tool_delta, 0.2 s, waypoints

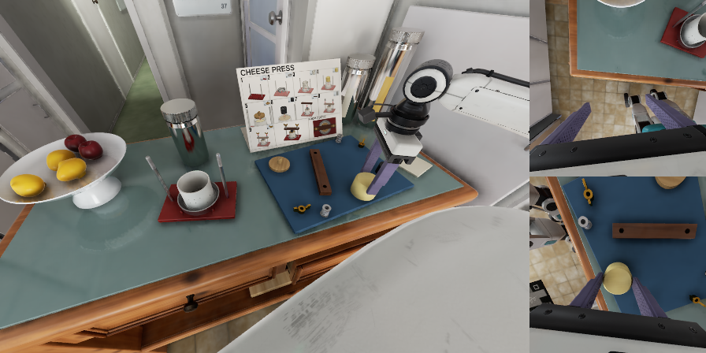R 290 384 358, 0 100 0, 15 0 99, 68. L -376 224 17, 0 100 0, 86 0 52, 128. Base. Head -31 46. Camera 453, 0 72 69, 100 0 0

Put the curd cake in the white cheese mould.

R503499481500500500499 L500500500 B500500500
